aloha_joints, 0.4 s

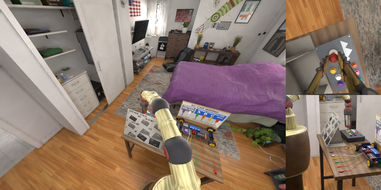R joints -13 57 16 52 0 55 141, 795 174 121, 0 0 -100, 78 -62 0, 32. Torso joints 261. Base. Camera 66 193 1021, 75 0 -66, 0 -100 0
[-0.224, 0.986, 0.278, 0.907, -0.002, 0.960, 2.467, 0.24, 0.261, 0.000, 0.000, 0.000]

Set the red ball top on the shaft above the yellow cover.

[-0.226, 0.986, 0.279, 0.907, -0.002, 0.959, 2.852, 0.32, 0.261, 0.000, 0.000, 0.000]
